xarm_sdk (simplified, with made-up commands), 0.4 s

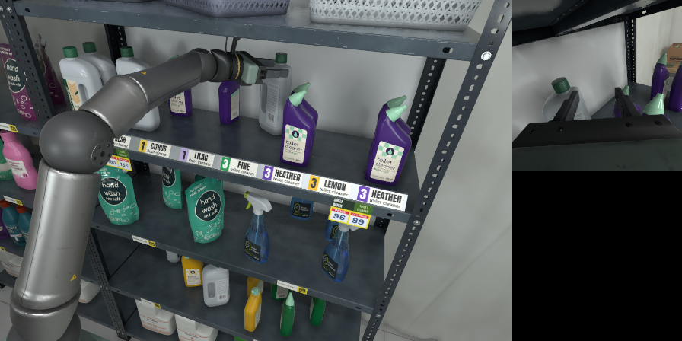R 703 -232 1011, 75 -65 -13, -66 -74 -13, 62. Base. Camera -143 -458 1240, 80 26 -54, 33 -94 3
arm.set_servo_cartesian([703.4, -231.6, 1011.0, -134.8, -79.6, -86.4])
arm.set_gripper_position(479)
base.move(0.0, 0.0, 0.0)

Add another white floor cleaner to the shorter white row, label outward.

arm.set_servo_cartesian([756.0, -186.2, 1014.4, -161.8, -88.4, -49.7])
base.move(0.0, -0.2, 0.0)
